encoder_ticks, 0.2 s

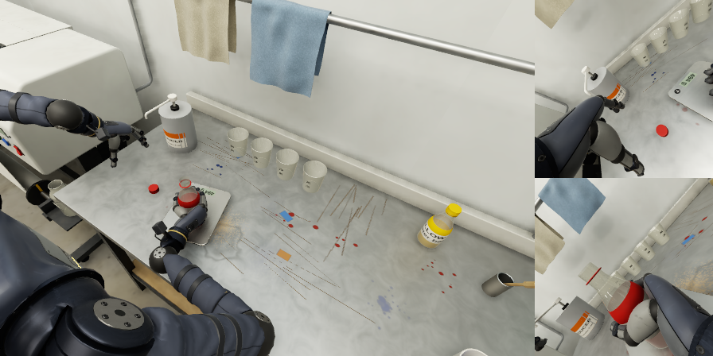R joints 33 23 -90 106 122 70 3, 471 66 87, 59 80 -4, 80 -59 3, 30, tips 17 15 122, 21 66 123, 4 55 124, -12 60 120, -27 75 109. L joints 109 76 -116 135 53 -64 69, 447 277 164, 0 0 -100, -100 0 0, 96, tips 15 12 123, 24 -105 124, 6 -106 126, -10 -40 66, -21 -39 60. Torso joints 744. Camera 107 -422 781, 59 34 -73, 53 -84 4
2421,2308,1028,3254,3432,2839,2082,30,17,15,122,21,66,123,4,55,124,-12,60,120,-27,75,109,3286,2914,724,3584,2650,1318,2831,96,15,12,123,24,-105,124,6,-106,126,-10,-40,66,-21,-39,60,744

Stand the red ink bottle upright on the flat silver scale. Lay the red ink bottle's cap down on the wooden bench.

2421,2307,1028,3253,3433,2839,2082,34,16,13,122,21,69,123,4,59,124,-12,64,120,-27,79,109,3286,2914,724,3583,2651,1318,2831,96,16,13,123,24,-105,124,6,-107,126,-10,-40,66,-21,-39,60,744
